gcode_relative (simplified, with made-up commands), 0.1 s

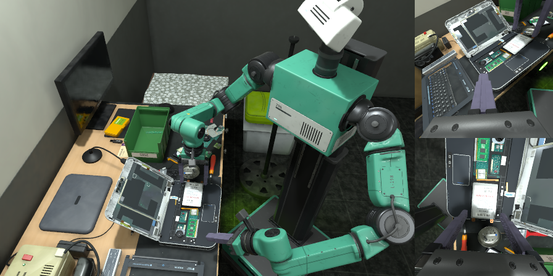R 378 -215 77, 9 8 -99, 67 -74 0, 77. L 492 11 104, 28 -77 -58, -96 -22 -17, 0. Camera 821 357 963, -49 -55 -68, -75 66 1

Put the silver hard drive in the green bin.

T1 G91 G1 X-0.1 Y1.0 Z-8.2 A-0.6 B0.4 C-0.5 S77.5
T2 G91 G1 X0.0 Y0.0 Z0.0 A0.0 B0.0 C0.0 S0.2
